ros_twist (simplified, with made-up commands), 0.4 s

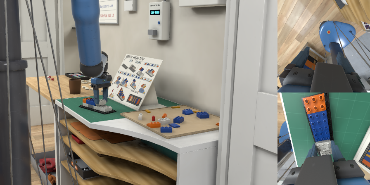R 517 -11 55, 0 0 -100, 94 -33 0, 46. L 134 225 100, -9 -1 -100, 0 -100 1, 94. Base. Camera -1000 -957 451, 88 42 -19, 43 -90 1

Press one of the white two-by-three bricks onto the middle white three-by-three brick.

right_twist: {linear: {x: 0.002, y: 0.003, z: -0.016}, angular: {x: 0.00, y: 0.00, z: 0.00}}
right_gripper: {position: 0.037}
left_twist: {linear: {x: 0.000, y: 0.000, z: 0.000}, angular: {x: 0.00, y: 0.00, z: 0.00}}
left_gripper: {position: 0.094}
cmd_vel: {linear: {x: 0.000, y: 0.000}, angular: {z: 0.000}}
